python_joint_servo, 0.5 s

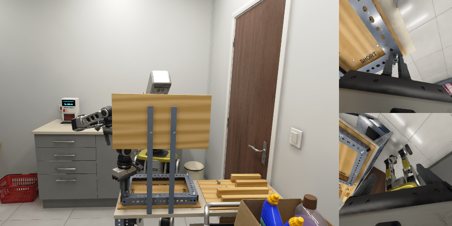R joints 74 58 -53 134 -71 105 -79, 280 -181 194, -11 16 -98, -39 -92 -11, 110. L joints 90 -5 -103 36 -79 82 104, 577 9 74, 0 0 -100, 90 -44 0, 15. Torso joints 433. Base. Camera 1503 411 631, -96 -20 -17, -21 98 3
right.servo_j([1.295, 1.016, -0.926, 2.344, -1.232, 1.827, -1.384])
right.gripper.move(0.110)
left.servo_j([1.575, -0.086, -1.805, 0.624, -1.380, 1.437, 1.808])
left.gripper.move(0.015)
torso.move(0.433)
base.move(0.000, 0.000, 0.000)

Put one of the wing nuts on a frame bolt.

left.servo_j([1.568, -0.086, -1.804, 0.623, -1.386, 1.432, 1.712])
left.gripper.move(0.000)
